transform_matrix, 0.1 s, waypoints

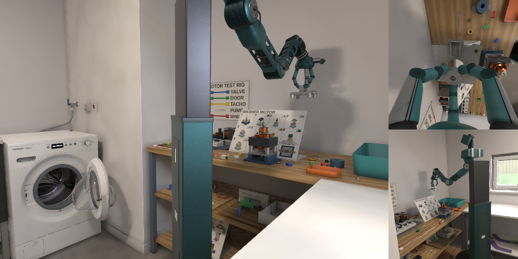R 603 282 404, 12 6 -99, -99 -5 -12, 30, tips 0 -19 151, 18 10 150, -26 15 153. Base. Camera -331 -888 296, 25 96 -10, 97 -25 0
matrix: 0.060 -0.991 0.116 0.603 -0.997 -0.053 0.062 0.282 -0.055 -0.119 -0.991 0.404; gripper: 0.030; thumb: 0.000 -0.019 0.151; index: 0.018 0.010 0.150; middle: -0.026 0.015 0.153
base: 0.000 0.000 0.000

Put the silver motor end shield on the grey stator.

matrix: 0.073 -0.986 0.153 0.540 -0.993 -0.058 0.104 0.287 -0.094 -0.159 -0.983 0.387; gripper: 0.015; thumb: -0.002 -0.002 0.141; index: -0.007 0.011 0.139; middle: 0.011 -0.010 0.126
